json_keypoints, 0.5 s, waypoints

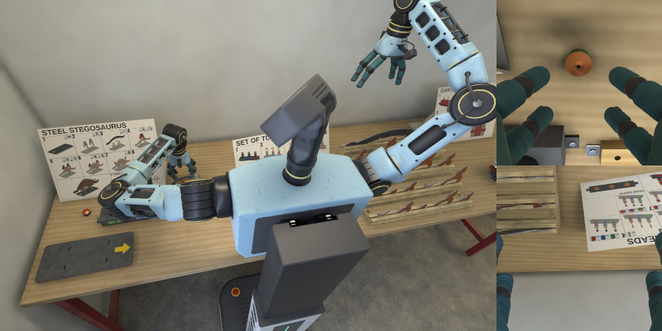R 328 -342 532, 0 0 -100, 0 100 0, 112, tips 19 -66 131, 19 66 131, -19 66 131, -19 -66 131. L 443 306 71, -1 0 -100, 0 -100 0, 44, tips 19 30 131, 19 -30 131, -19 -30 131, -19 30 131. Base. Camera -313 217 922, 66 -17 -74, -20 -98 5
{"right": {"points": [328.3, -341.6, 652.0, 328.1, -407.4, 532.0, 328.0, -275.7, 532.1], "thumb": [18.6, -65.9, 131.1], "index": [18.6, 65.7, 131.2], "middle": [-18.6, 65.7, 131.2], "ring": [-18.6, -65.7, 131.2]}, "left": {"points": [443.9, 305.4, 190.7, 443.0, 273.6, 70.6, 442.8, 337.5, 70.7], "thumb": [18.7, 30.0, 131.0], "index": [18.6, -30.0, 131.1], "middle": [-18.6, -29.9, 131.0], "ring": [-18.6, 29.6, 130.9]}, "base": [0.0, 0.0, 0.000]}

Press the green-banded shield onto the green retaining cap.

{"right": {"points": [328.1, -341.9, 652.0, 327.8, -407.7, 532.0, 327.7, -276.0, 532.1]}, "left": {"points": [439.0, 304.8, 180.6, 439.6, 273.1, 60.6, 439.2, 337.0, 60.7], "thumb": [18.7, 30.1, 131.1], "index": [18.6, -30.2, 131.1], "middle": [-18.6, -29.7, 131.0], "ring": [-18.6, 29.8, 130.9]}, "base": [0.1, 0.0, 0.000]}
